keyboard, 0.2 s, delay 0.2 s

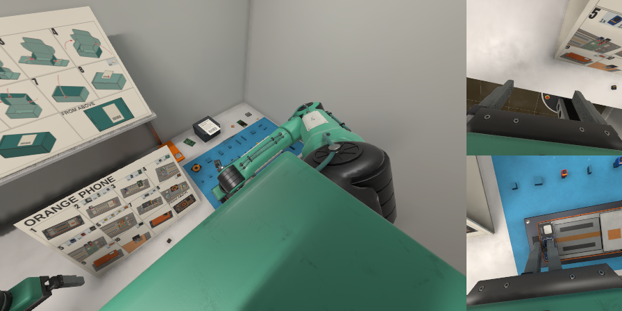R -40 656 282, -17 97 19, 77 1 64, 12. L -456 535 -63, 0 100 0, 73 0 68, 110. Base. Head -42 53. Camera 688, 0 80 60, 100 0 0

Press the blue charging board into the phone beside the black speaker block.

-
